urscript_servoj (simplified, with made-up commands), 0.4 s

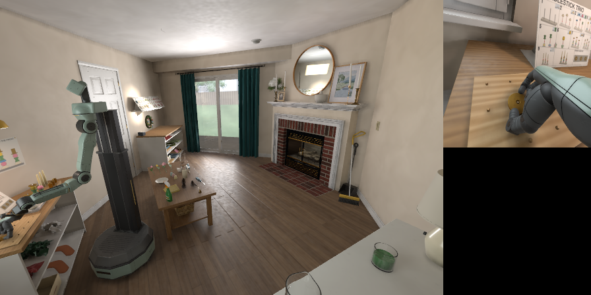R joints 20 13 78 -33 -62 87, 621 -284 11, 38 -1 -93, -2 -100 0, 26, tips 22 24 130, 22 86 130, 8 53 86, -14 48 77. Torso joints 685. Base. Camera 1353 1292 853, -94 -16 -29, -15 99 -4
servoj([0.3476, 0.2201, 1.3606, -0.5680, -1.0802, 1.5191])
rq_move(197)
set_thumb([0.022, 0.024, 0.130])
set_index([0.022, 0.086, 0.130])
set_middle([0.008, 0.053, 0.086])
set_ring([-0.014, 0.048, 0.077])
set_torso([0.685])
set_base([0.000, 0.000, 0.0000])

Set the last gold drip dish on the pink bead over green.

servoj([0.3479, 0.2163, 1.4030, -0.5572, -1.1127, 1.4957])
rq_move(230)
set_thumb([0.023, 0.034, 0.126])
set_index([0.024, 0.076, 0.127])
set_middle([0.008, 0.053, 0.080])
set_ring([-0.014, 0.049, 0.072])
set_base([0.000, 0.000, 0.0001])
